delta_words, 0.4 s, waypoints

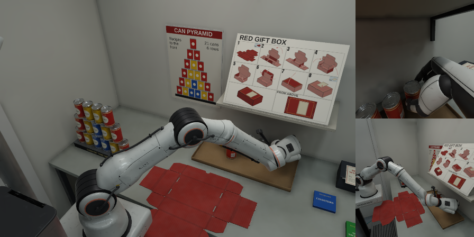R 421 908 1004, -5 72 69, 95 -19 26, 28, tips 20 33 176, 22 101 178, 9 63 90, -14 59 80, -31 59 73. Base. Camera 1011, -4 58 81, 100 6 0

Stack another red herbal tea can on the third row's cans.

R left 53 up 60 near 62 ccw 3 close 15t504532492i504470491m500501499r500501499l500500499
